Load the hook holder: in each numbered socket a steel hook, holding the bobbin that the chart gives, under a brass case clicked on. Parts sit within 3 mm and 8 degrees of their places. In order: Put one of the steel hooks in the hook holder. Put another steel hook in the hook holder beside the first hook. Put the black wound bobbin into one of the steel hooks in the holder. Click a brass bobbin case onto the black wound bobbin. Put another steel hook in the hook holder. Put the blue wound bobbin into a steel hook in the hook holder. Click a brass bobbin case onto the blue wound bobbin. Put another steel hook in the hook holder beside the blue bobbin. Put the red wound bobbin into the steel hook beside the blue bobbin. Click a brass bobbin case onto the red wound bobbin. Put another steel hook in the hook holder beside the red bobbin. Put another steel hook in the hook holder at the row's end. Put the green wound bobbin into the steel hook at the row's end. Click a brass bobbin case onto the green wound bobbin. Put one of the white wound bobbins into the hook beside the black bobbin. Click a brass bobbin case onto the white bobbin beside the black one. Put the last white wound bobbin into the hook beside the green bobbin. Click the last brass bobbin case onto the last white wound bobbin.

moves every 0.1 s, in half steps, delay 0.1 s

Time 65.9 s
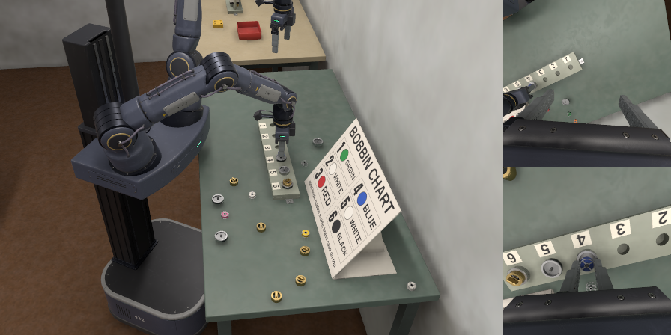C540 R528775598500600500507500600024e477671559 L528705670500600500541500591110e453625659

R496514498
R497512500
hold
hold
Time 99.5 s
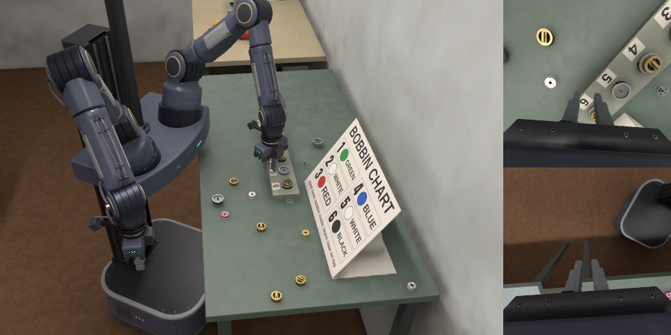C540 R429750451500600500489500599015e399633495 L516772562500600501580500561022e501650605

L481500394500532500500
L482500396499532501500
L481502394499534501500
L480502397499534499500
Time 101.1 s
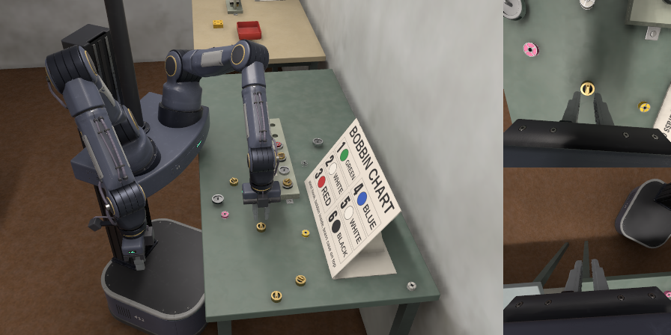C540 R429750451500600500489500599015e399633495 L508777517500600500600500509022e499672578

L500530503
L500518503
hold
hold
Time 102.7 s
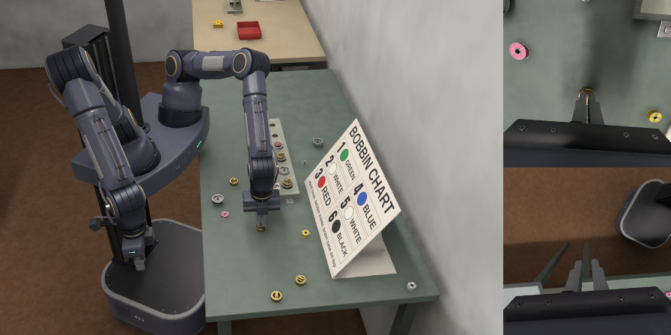C540 R429750451500600500489500599015e399633495 L508780517500600499600500508003e499671579

L507428547492500500500e513436563
L513446577492498500500
L515470601492498500500
L517490616492498500500
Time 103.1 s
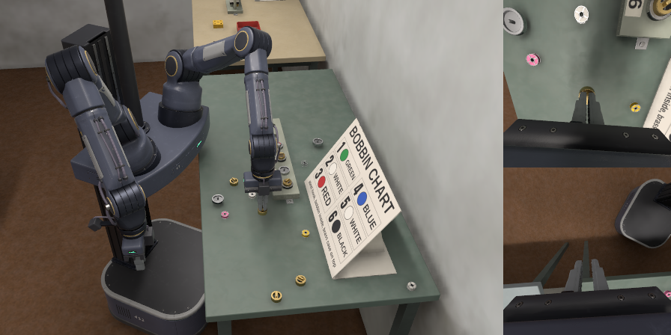C540 R429750451500600501489499599015e399633495 L510769527501600493600500509003e502658594

L520496619490500498500
L520498619490500501500
L519498620490500501500
L517500616492498500500
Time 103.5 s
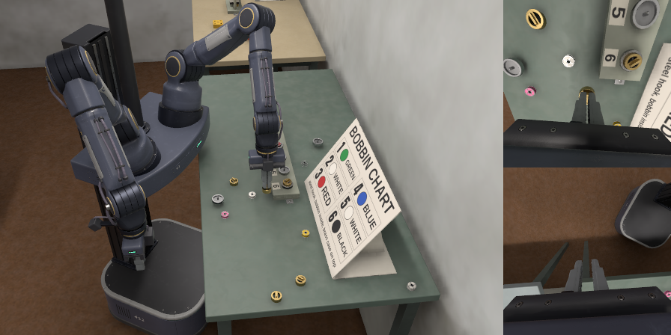C540 R429750451500600501489499599015e399633495 L514768551501599486600500509003e504650613

L519500617492498500500
L517500616492500500500
L519500617490500498500
L517500616490500498500
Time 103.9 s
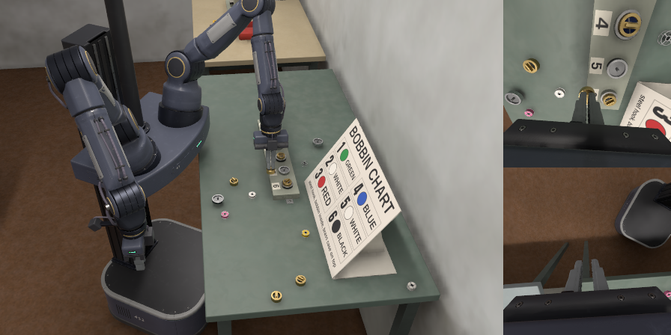C540 R429750451500600500489499599015e400633495 L518768575502598479600500510003e504646633

L519498617492500500500
L519500614492498500500
L518500613492498500500
L516500609492498500500
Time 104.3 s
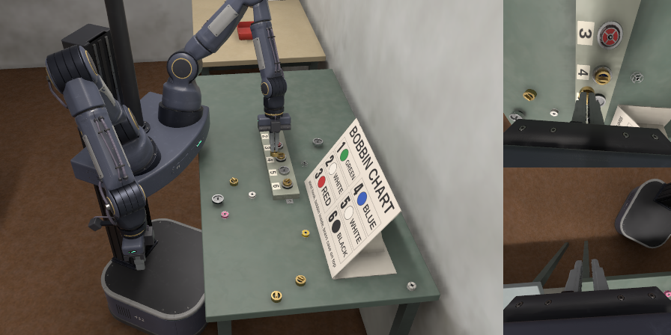C540 R429750451500600501489499599015e400633495 L522768601503596472599500511003e500647657

L515500591492500500500
L512500570492500500500
L507500547493500498500
L503498524
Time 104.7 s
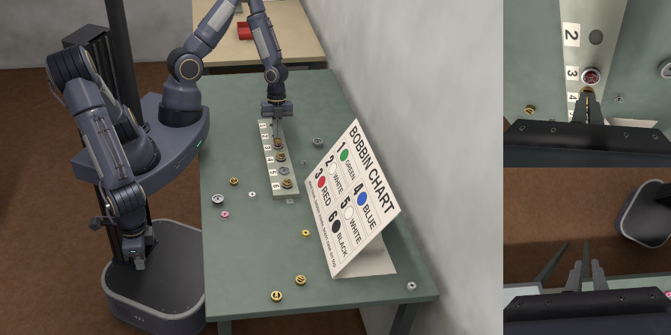C540 R429749451500600500489500599015e400633495 L525768615503594467599500511003e493650673

L500498508
hold
hold
hold
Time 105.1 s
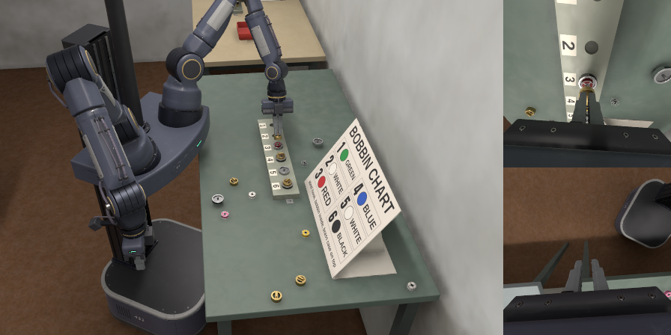C540 R429750451500600500489500599015e400633495 L525768617504594466599500511003e493650674

hold
hold
L497500500
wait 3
L498512507
L498524513
L498526513
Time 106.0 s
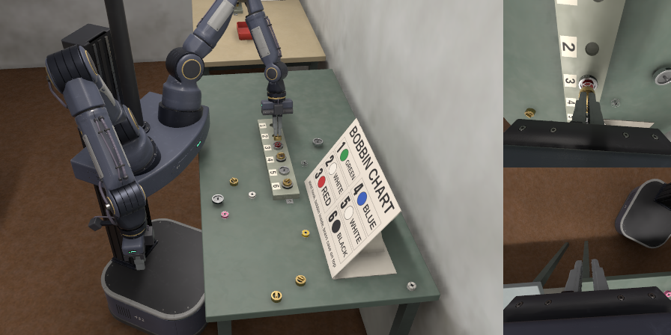C540 R429750451500600500489500599015e400633495 L525771618504594466599500511003e494652674

L498520504
L500512492
L501506483
L499504484510500502500
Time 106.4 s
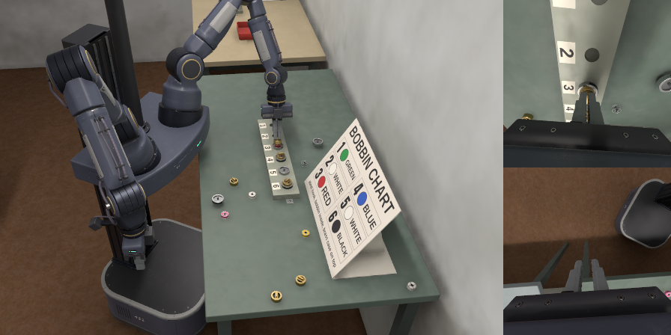C540 R429749451500600500489500599015e400633495 L525774617504594466599500511003e497654673

L499506490518500502500
L499504493521500503500e521482439
L499504496521500503500
L498504504517500501500
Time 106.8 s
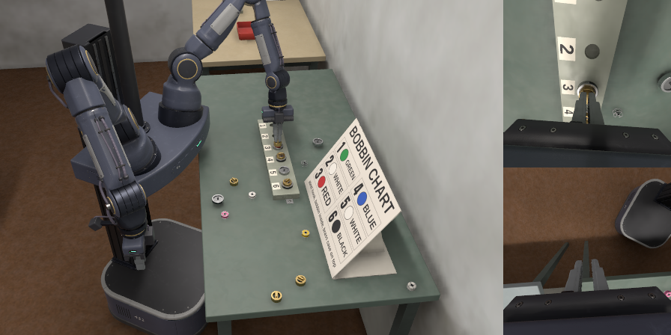C540 R429750451500600500489500599015e400633495 L525775616502598480599500511003e501650661

L497502511514500501500
L497502511515500502500
L497502503521500503500
L499502499521500503500
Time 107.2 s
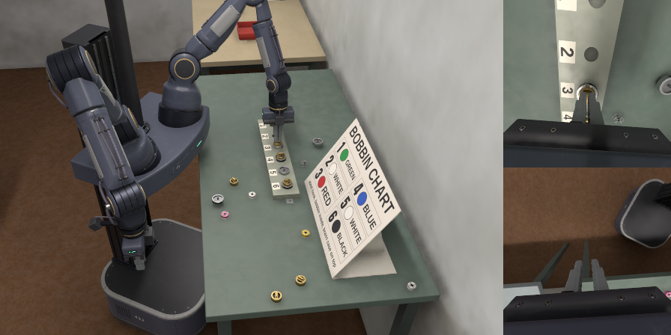C540 R429750451500600500489500599015e399633495 L525775616501600491599500511003e502648653

L497502497518500502500
L499500499511500501500
hold
hold
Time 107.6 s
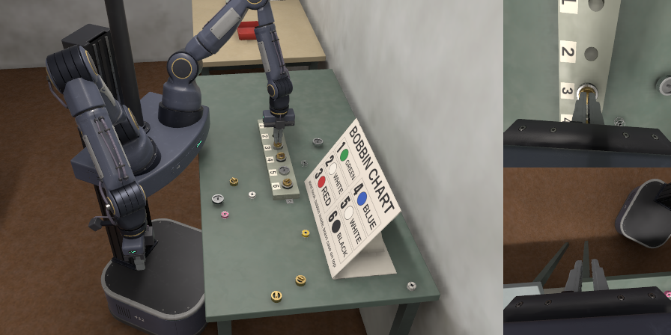C540 R429750451500600500489500599015e400633495 L525776616501600500599499511003e504648647

L499506501
L499512501
L499518501
L499522501
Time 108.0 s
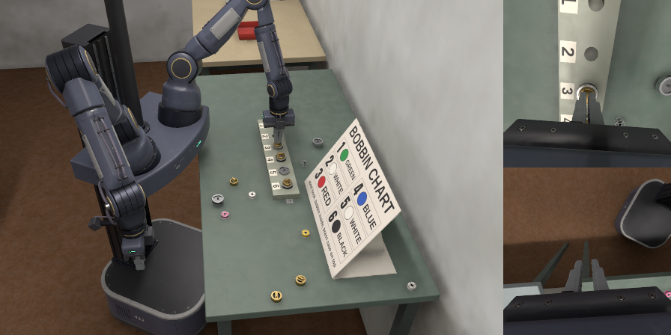C540 R429750451500600500489500599015e400633495 L525776616501600500599499511003e504648646

L497522503
L497518503
L497508503
L497498503500500503512
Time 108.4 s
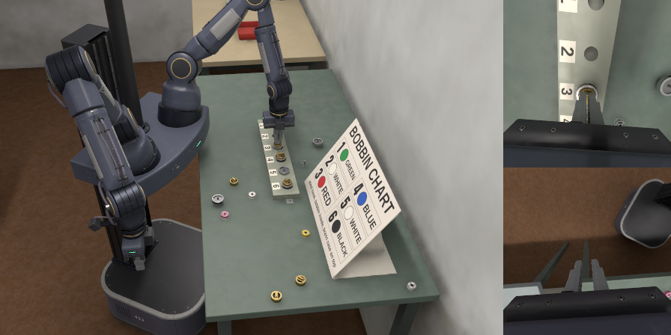C540 R429750451500600500489500599015e400633495 L525776616501600500599499511003e504649646

L497496503
hold
hold
hold
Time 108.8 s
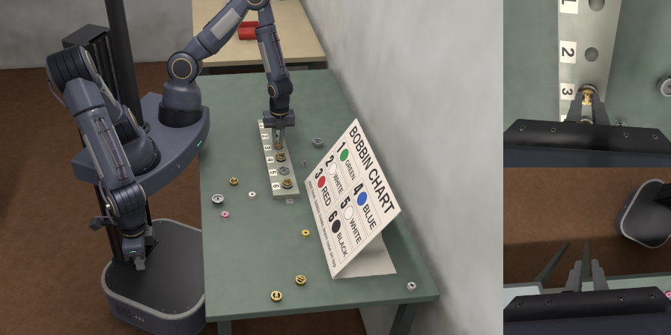C540 R429749451500600500489500599015e399633495 L525776616500600500599500511015e504648647

hold
L496480496499494499500
L489466488499488499500
L472468466500484500500
L455484444500482500540
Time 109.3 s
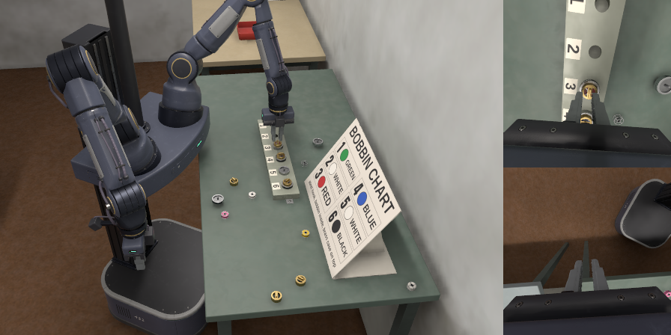C540 R429749451500600500489500599015e399633495 L523771613500600500598500518015e501645645

L443496427500480500540
L438500419500478500540
L435502418500478500540
L433504415500478500540
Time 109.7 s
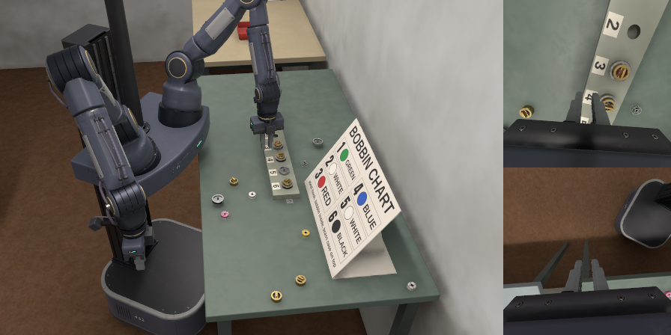C540 R429750451500600500489500599015e400633495 L511771597500600500595500532026e500642630

L434504417500478500530
L434502417499480501500
L435502418499480501500
L434504417499478501500e474506419
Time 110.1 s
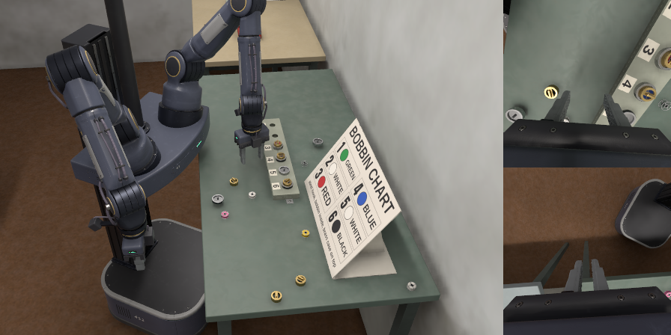C540 R429750451500600500489500599015e400633495 L498772580500600500589500545056e495642612

L434504417500478500500e469508420
L435502418499478499500
L434502417499480499500
L437502417499478501500
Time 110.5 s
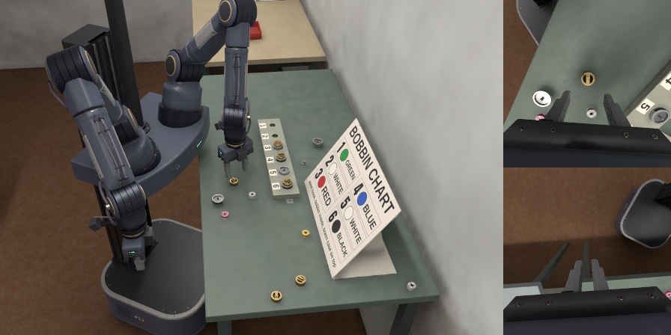C540 R429750451500600500489500599015e399633495 L484773562501600500581499559056e487643595

L442502426499478501500
L450502438499480501500
L459502451500484500500
L474500467500486500500
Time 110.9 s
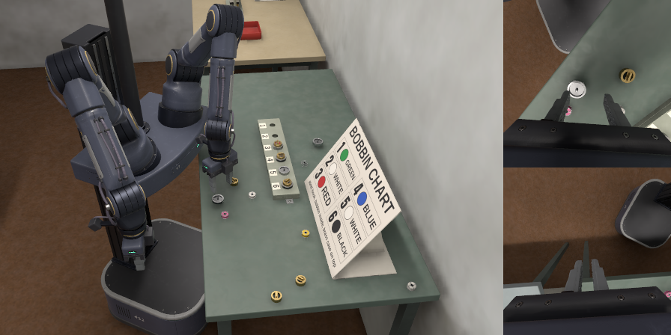C540 R429750451500600500489500599015e399633495 L474773548500600501572499570056e480645585

L487500485
hold
hold
L499498501
L499502501
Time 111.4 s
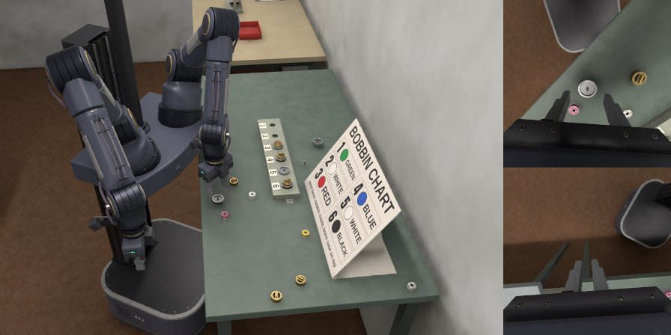C540 R429750451500600500489500599015e399633495 L472773546500600501569499572056e478646583

L497518503
L498536504
L498546504
L500542503
